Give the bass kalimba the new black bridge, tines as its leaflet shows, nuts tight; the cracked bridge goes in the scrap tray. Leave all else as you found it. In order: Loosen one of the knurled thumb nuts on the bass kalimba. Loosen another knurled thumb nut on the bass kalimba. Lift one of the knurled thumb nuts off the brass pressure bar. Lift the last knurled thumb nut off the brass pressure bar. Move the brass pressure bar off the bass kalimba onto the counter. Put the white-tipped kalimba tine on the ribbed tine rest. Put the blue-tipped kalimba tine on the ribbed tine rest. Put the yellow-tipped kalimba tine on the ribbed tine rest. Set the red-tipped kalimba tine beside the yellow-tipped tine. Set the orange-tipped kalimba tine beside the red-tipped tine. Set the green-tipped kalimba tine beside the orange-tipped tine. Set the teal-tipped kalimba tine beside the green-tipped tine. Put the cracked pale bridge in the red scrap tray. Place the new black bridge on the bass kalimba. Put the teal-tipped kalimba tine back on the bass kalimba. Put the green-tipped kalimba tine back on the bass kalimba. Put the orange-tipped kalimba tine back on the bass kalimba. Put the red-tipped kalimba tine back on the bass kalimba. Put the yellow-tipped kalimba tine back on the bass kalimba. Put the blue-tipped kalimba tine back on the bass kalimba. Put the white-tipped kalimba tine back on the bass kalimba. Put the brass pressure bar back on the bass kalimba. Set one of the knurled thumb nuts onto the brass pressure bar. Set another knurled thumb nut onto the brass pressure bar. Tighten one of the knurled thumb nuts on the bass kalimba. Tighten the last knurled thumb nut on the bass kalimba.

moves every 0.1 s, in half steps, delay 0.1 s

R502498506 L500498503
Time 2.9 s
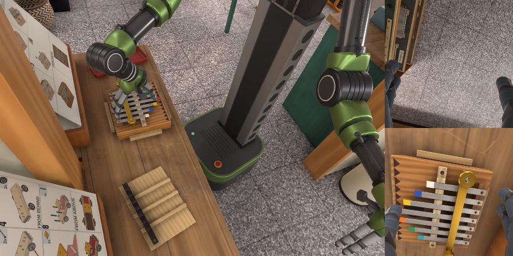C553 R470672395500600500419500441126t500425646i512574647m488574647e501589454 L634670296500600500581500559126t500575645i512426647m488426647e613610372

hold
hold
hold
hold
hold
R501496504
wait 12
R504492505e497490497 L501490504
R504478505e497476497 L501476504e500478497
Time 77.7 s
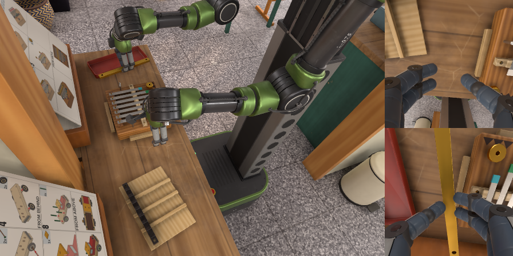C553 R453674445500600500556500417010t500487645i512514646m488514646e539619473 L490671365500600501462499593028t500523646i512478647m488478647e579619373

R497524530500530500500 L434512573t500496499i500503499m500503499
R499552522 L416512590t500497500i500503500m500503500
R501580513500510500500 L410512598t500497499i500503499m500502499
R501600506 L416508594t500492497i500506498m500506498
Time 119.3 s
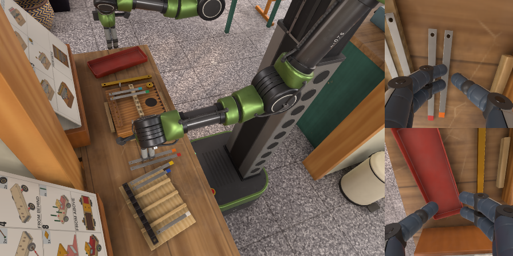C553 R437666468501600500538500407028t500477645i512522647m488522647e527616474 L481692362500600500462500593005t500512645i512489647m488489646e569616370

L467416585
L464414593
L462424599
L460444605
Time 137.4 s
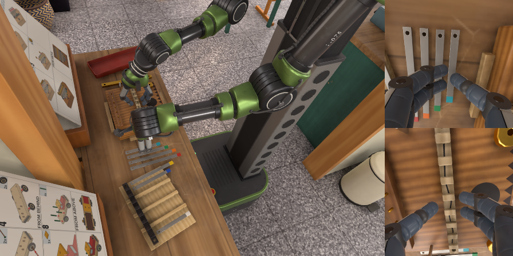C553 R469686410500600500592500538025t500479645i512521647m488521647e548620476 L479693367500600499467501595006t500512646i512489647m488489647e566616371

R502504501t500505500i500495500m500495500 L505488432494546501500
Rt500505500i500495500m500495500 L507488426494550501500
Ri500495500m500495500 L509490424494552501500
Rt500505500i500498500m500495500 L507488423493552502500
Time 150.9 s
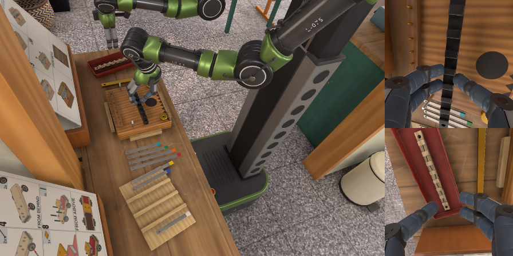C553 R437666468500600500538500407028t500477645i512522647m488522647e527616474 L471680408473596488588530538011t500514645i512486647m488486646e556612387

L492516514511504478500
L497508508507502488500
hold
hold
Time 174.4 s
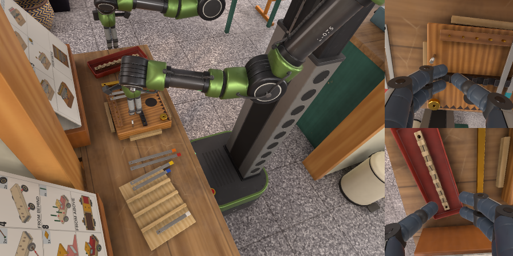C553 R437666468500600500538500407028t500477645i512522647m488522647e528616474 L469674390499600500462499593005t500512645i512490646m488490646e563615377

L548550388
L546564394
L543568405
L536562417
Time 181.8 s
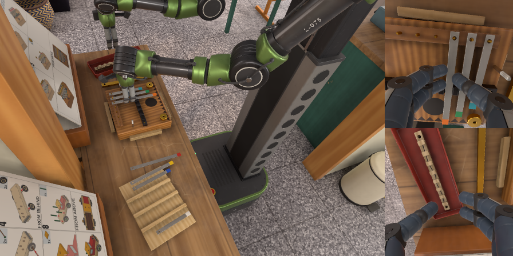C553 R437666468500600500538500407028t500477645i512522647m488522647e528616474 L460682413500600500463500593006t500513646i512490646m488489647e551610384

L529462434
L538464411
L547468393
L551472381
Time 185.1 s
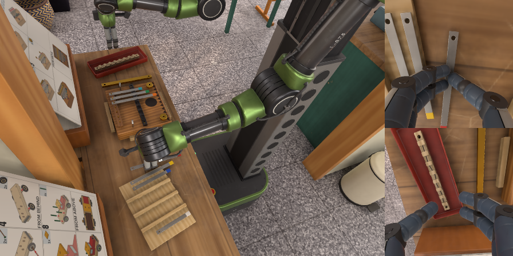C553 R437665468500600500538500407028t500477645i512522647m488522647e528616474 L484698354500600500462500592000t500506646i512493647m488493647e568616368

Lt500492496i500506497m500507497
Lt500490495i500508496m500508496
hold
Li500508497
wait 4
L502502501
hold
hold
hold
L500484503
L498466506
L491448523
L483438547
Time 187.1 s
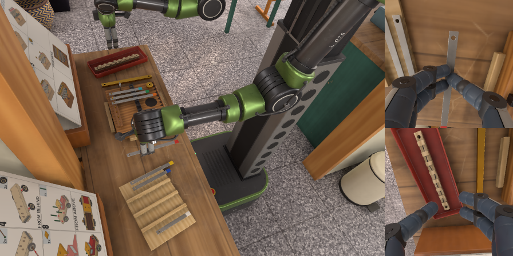C553 R437665468500600500538500407028t500477645i512522647m488522647e528616474 L480686363500600500462500592000t500506645i512493647m488493647e569617371

L453432617
L453450622500500500500
L452480626
L452504629
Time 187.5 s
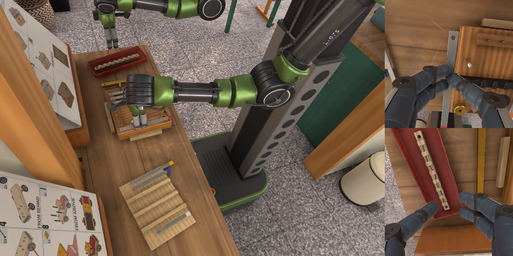C553 R437666468500600500538500407028t500477645i512522647m488522647e528616474 L473675381500600499462501592000t500506645i512493647m488493647e566616375

L455524621
L460534608
L469532582
L479526559
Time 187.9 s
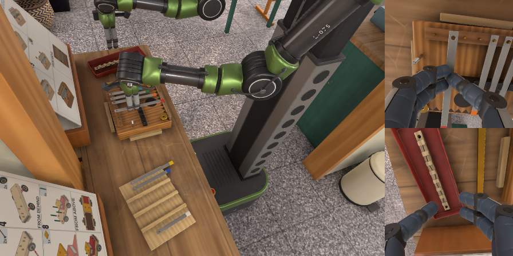C553 R437666468500600500538500407028t500477645i512522647m488522647e528616474 L465677400501600499462501592000t500506645i512493647m488493647e558613380

L488514533
hold
hold
hold
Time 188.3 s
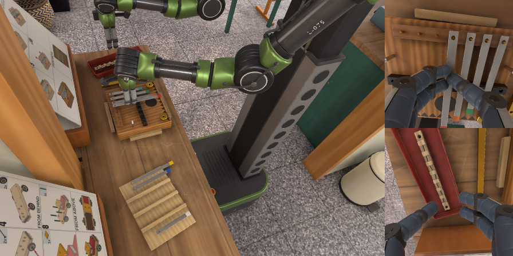C553 R437666468500600500538500407028t500477645i512522647m488522647e528616474 L462681408501600499462501592000t500506645i512493647m488493647e554611382

hold
L503500500
L503502500502502501500
L503504500
L504508498
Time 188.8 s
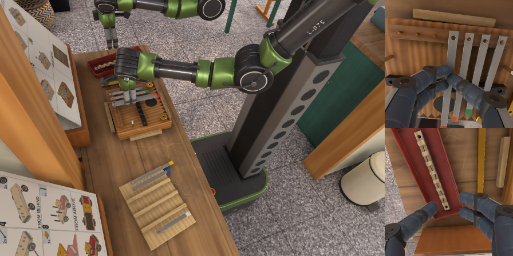C553 R437666468500600500538500407028t500477645i512522647m488522647e528616474 L462681408500600500462500593000t500506645i512493647m488493647e554611382

L504510498
L503512500
L503512500
L503512500
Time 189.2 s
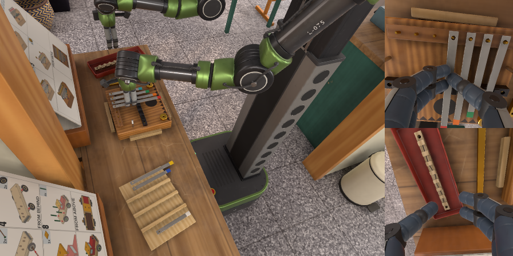C553 R437666468500600500538500407028t500477645i512522647m488522647e528616474 L462683408500600500463500593000t500506645i512493647m488493647e554611382

L503510500
hold
L503498500
hold
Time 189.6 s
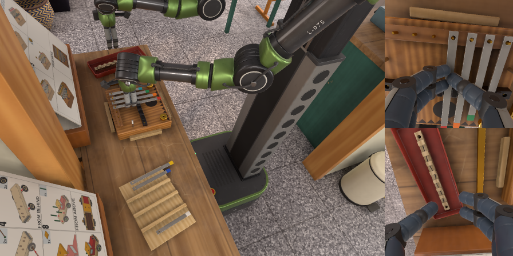C553 R437666468500600500538500407028t500477645i512522647m488522647e528616474 L462684408500600500462500593000t500506645i512493647m488493647e553611382

hold
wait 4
Lt500492496i500506497m500507497
Lt500498498i500501498m500502498
Lt500504500i500497500m500497500
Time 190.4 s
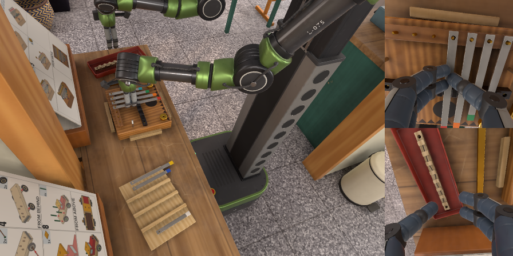C553 R437666468500600500538500407028t500477645i512522647m488522647e528616474 L462684408500600500462500593000t500506645i512493647m488493647e554611382

Lt500506500i500496500m500496500
Lt500506501i500496501
hold
L501488498t500501500i500499500
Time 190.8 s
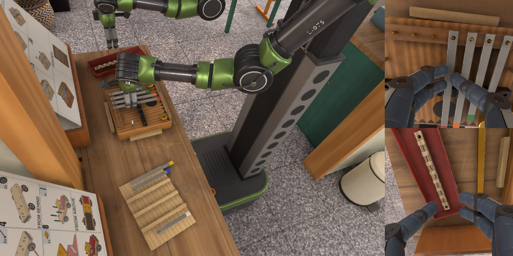C553 R437666468500600500538500407028t500477645i512522647m488522647e528616474 L462684408500600500463500593003t500511645i512490647m488490646e553611382

L504472495
L509460482500498500500
L516458462500496500500
L526458435500494500500
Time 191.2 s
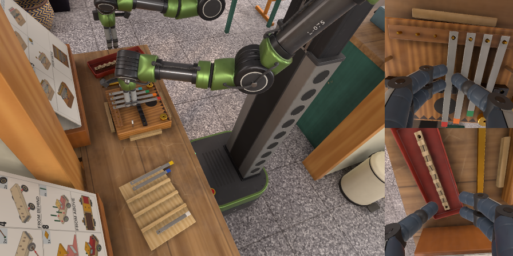C553 R437666468500600500538500407028t500477645i512522647m488522647e528616474 L462681408500600500462500593005t500512645i512489647m488489647e554611382

L535460409500492500500
L540466388500490500500
L544476376500490500500
L546494370500490497500
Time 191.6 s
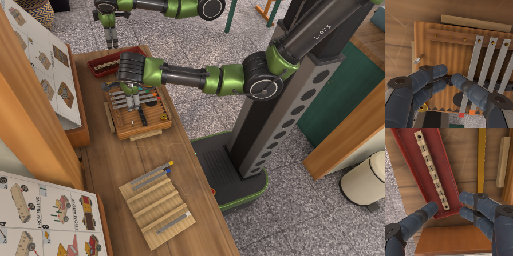C553 R437666468500600500538500407028t500477645i512522647m488522647e528616474 L467675396499600501459499591005t500512645i512489647m488489647e561614378

L546512370498490499500
L546530370498488499500
L547542373500488500500
L547548373500488500500
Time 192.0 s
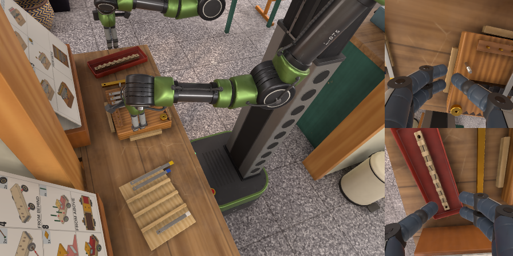C553 R437666468500600500538500407028t500477645i512522647m488522647e528616474 L474676373500600501453499588005t500512645i512489647m488489647e568616372

L545550374498490499500
L542548382498490499500
L538542394498492499500
L533534415
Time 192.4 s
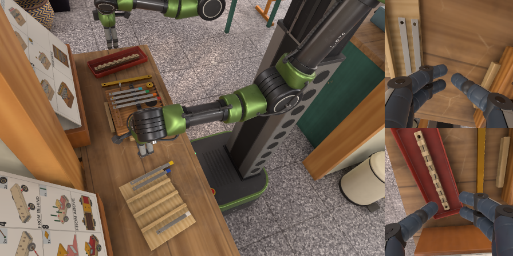C553 R437665468500600500538500407028t500477645i512522647m488522647e528616474 L481684353500600501448499585005t500512645i512489647m488489647e570617368

L525524436499494502500
L517514460
hold
L504502491
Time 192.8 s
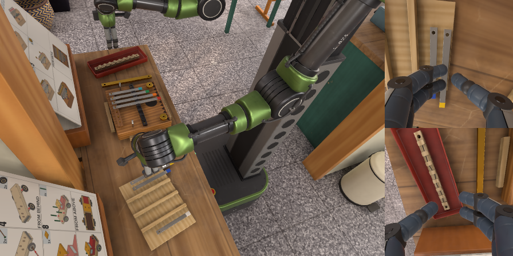C553 R437665468500600500538500407028t500477645i512522647m488522647e528616474 L484688344500600501446499584005t500512645i512489647m488489647e571616366

L502500497498500499500
hold
hold
L502510501
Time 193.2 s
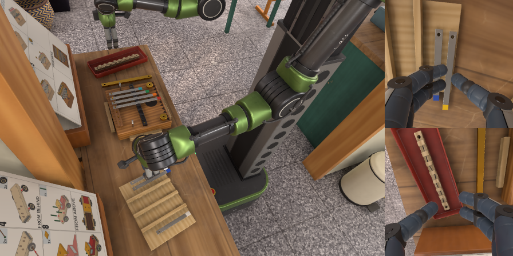C553 R437666468500600500538500407028t500477645i512522647m488522647e528616474 L485689342500600500445500584005t500512645i512489647m488489647e570616366

L503522502
L503532502
L503534502
L502532501
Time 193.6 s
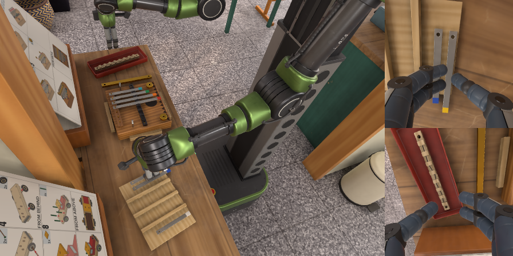C553 R437665468500600500538500407028t500477645i512522647m488522647e528616474 L485691343500600500445500584005t500512645i512489647m488489647e570616366

L502528501
hold
hold
hold
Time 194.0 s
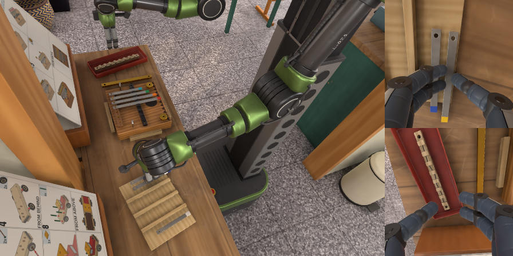C553 R437665468500600500538500407028t500477645i512522647m488522647e528616474 L485696343500600500445500584005t500512645i512489647m488489647e569616365

Lt500496500i500504500m500504500
Li500505500m500505500
Lt500496500i500505500m500505500
Li500502500m500502500
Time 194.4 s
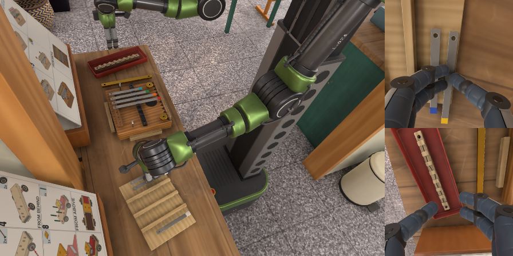C553 R437665468500600500538500407028t500477645i512522647m488522647e528616474 L485696343500600500445500584000t500509645i512492647m488492647e569616365

Lt500496499i500503499m500503499
Lt500493497i500506497m500506497
Lt500491496i500508497m500508497
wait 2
L502486501
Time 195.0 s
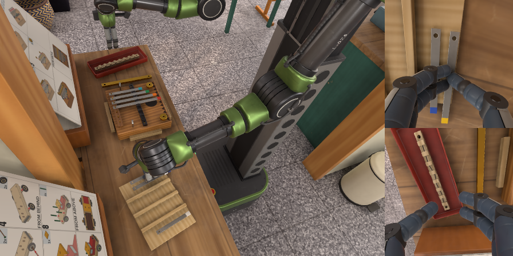C553 R437665468500600500538500407028t500477645i512522647m488522647e528616474 L485696343500600500445500584000t500507645i512494647m488494647e569616365

L501470506
L495458521500502500500
L489452542500504500500
L480450567500506500500
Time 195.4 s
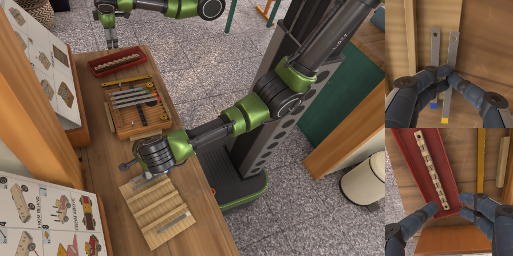C553 R437666468500600500538500407028t500477645i512522647m488522647e528616474 L485693344500600500445500584000t500507645i512494647m488494647e570616366

L472446589500508500500
L466444604500510500500
L463442614500510500500
L462442619500510500500
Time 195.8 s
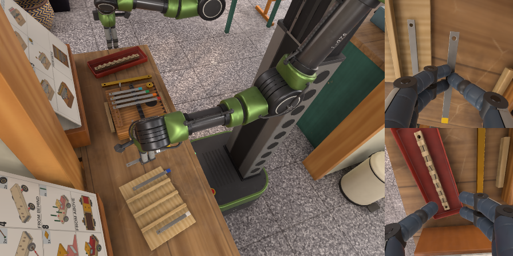C553 R437665468500600500538500407028t500477645i512522647m488522647e528616474 L480684358500600500449500586000t500507645i512494647m488494647e570617370

L462442619500510500500
L461450620502512501500
L461460623503512500500
L461478623503512500500
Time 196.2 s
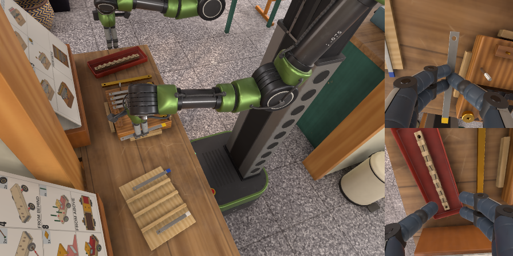C553 R437666468500600500538500407028t500477645i512522647m488522647e528616474 L474677374500600499454501589000t500507645i512494647m488494647e568616373

L463498621503510500500
L466520609502510501500
L471534593502508501500
L479536569500506500500
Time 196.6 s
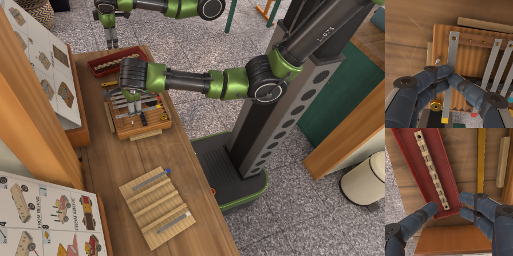C553 R437666468500600500538500407028t500477645i512522647m488522647e528616474 L468675393501600500459500591000t500507645i512494647m488494647e561614377

L487530548500504500500
L493516527
L499508514
hold
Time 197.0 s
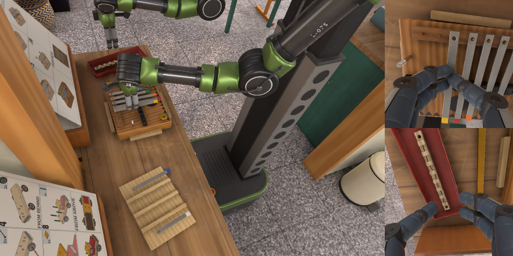C553 R437666468500600500538500407028t500477645i512522647m488522647e528616474 L465680402501600499462501592000t500507645i512494647m488494647e557612380

hold
hold
hold
L502500497502500501500
L502502497
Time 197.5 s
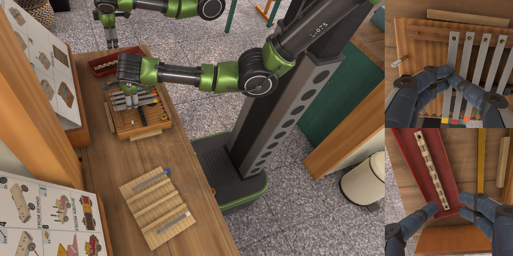C553 R437666468500600500538500407028t500477645i512522647m488522647e528616474 L464681403501600500462501592000t500507645i512494647m488494647e556612380

L502506497500500503500
L502508497
L503512500
L503512500
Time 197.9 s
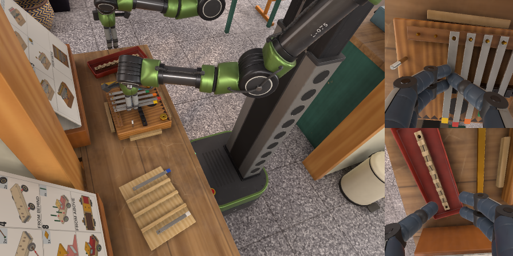C553 R437666468500600500538500407028t500477645i512522647m488522647e528616474 L464682403500600500462500592000t500507645i512494647m488494647e557613380

L503512500
L501512498
hold
hold
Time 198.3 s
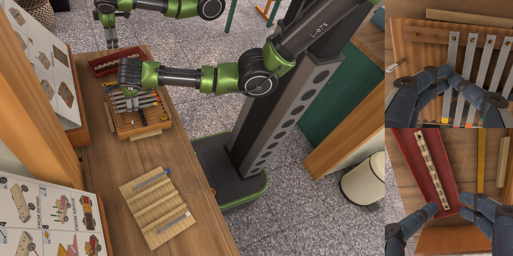C553 R437666468500600500538500407028t500477645i512522647m488522647e528616474 L464684402500600500462500592000t500507645i512494647m488494647e557612380

L503498500
hold
hold
hold
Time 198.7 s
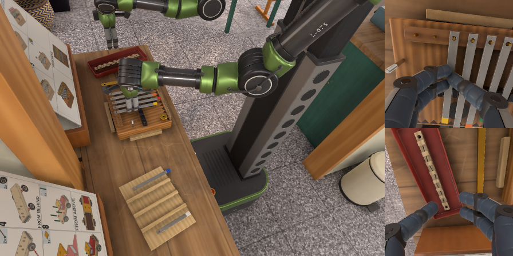C553 R437666468500600500538500407028t500477645i512522647m488522647e528616474 L464684402500600500462500592000t500507645i512494647m488494647e556612380

hold
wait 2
Lt500494497i500504497m500504497
Lt500500499i500499499m500499499
Lt500504500i500496500m500496500
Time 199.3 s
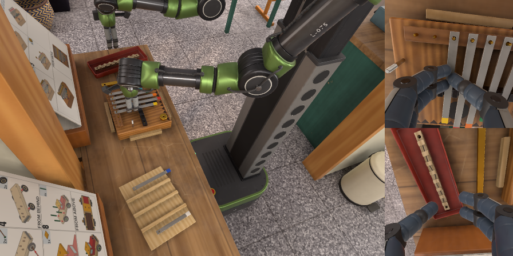C553 R437666468500600500538500407028t500477645i512522647m488522647e528616474 L464684402500600500462500592000t500507645i512494646m488494646e556612380

Lt500505500i500495500m500495500
Lt500505501
L503496500t500502501i500498500m500498500
L504484498
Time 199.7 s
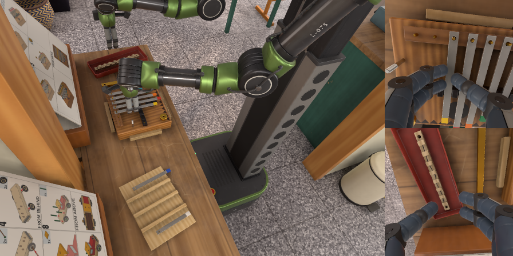C553 R437666468500600500538500407028t500477645i512522647m488522647e528616474 L464684402500600500462500592005t500512645i512490646m488490646e556612380

L505468494
L509454477
L518450456500498500500
L529454427500494500500
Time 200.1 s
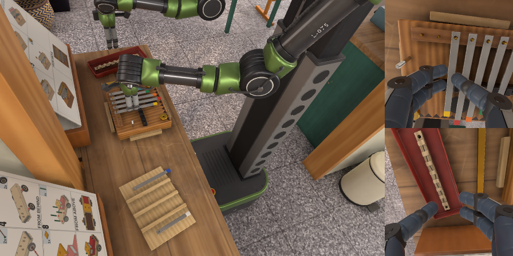C553 R437666468500600500538500407028t500477645i512522647m488522647e528616474 L465679401499600500462500592005t500512646i512490646m488490646e557613380

L538462404500492500500
L543476385500490500500
L547494376500490500500
L549514372501488498500
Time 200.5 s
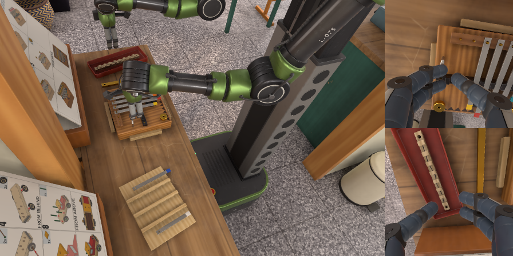C553 R437666468500600500538500407028t500477645i512522647m488522647e528616474 L470674386499600500458499591005t500512646i512490646m488490646e564615376

L548528374500488500500
L548538374498488499500
L547542376498490499500
L547544376498490499500
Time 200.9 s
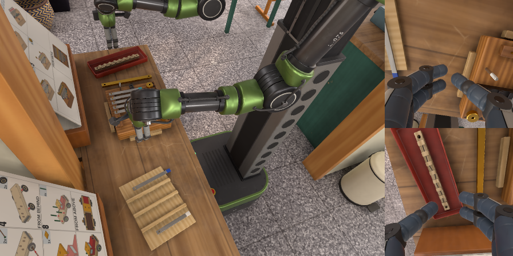C553 R437666468500600500538500407028t500477645i512522647m488522647e528616474 L477678366499600501452499588005t500512646i512490646m488490646e570617372

L546544377498490499500
L543540388498490499500
L539536400500492500500
L533528422500494500500
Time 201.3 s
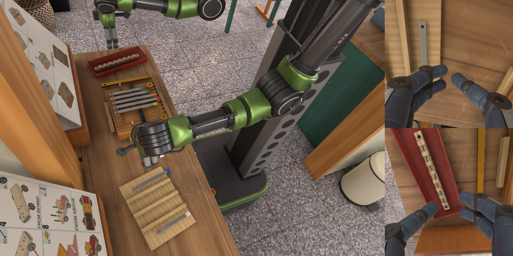C553 R437665468500600500538500407028t500477645i512522647m488522647e528616474 L485686346500600501447499585005t500512646i512490646m488490646e572617367

L524520443
L514510468497496500500
hold
L504500495
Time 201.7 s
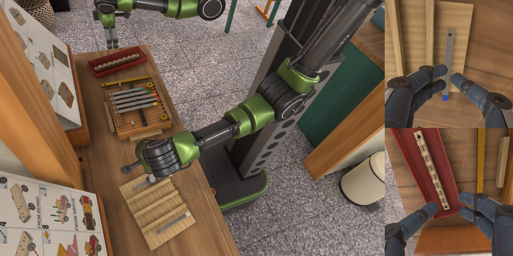C553 R437665468500600500538500407028t500477645i512522647m488522647e528616474 L488689338499600501445499584005t500512646i512490646m488490646e572617365

hold
hold
hold
L500510500
L500522500
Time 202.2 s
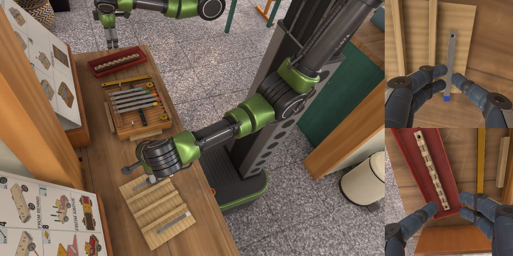C553 R437665468500600500538500407028t500477645i512522647m488522647e528616474 L488689338499600500445500584005t500512646i512490646m488490646e572617365

L500532500501500498500
L502534501
L500532500
L502528501
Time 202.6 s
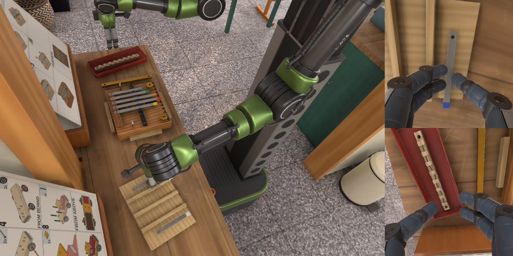C553 R437665468500600500538500407028t500477645i512522647m488522647e528616474 L488693338500600501445500584005t500512646i512490646m488490646e570616365

hold
hold
L503502500
Lt500495499i500503500m500504500
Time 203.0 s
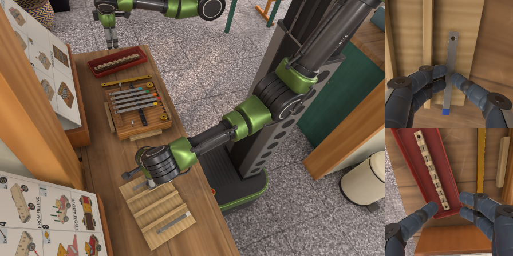C553 R437665468500600500538500407028t500477645i512522647m488522647e528616474 L487696338500600501445500584005t500512646i512490646m488490646e569616364

Li500504500
L502500501t500495500i500504500m500505500
Lt500496500i500505500m500504500
Lt500498499i500502499m500503499
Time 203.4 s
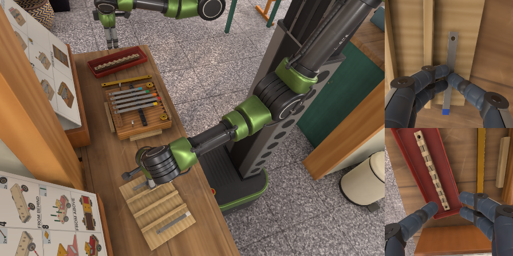C553 R437665468500600500538500407028t500477645i512522647m488522647e528616474 L488696338500600500445500584000t500506645i512493647m488493647e569616364

Lt500494497i500505498m500506498
Lt500491495i500508496m500508496
hold
Li500507497
Lm500508497
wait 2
L500486503
L500470507
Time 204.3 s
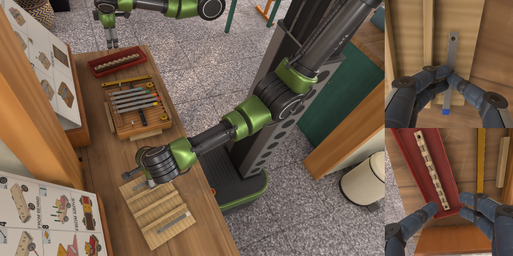C553 R437665468500600500538500407028t500477645i512522647m488522647e528616474 L487696338500600500445500584000t500507645i512494646m488494647e569616364

L493458522500502500500
L488454543500504500500
L478452571500506500500
L471450593500508500500
